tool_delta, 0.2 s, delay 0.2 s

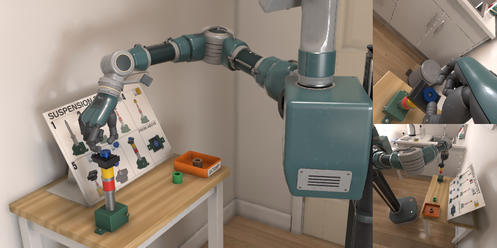R -225 486 1106, 0 100 1, -47 1 -88, 19, tips 17 23 106, 17 71 108, 6 43 75, -10 40 66, -21 40 59. Base. Camera 1469, -1 36 93, 100 3 0

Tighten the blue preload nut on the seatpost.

R501501501500500406499t500500499i500500500m500500500r500500500l499500499 B500500500
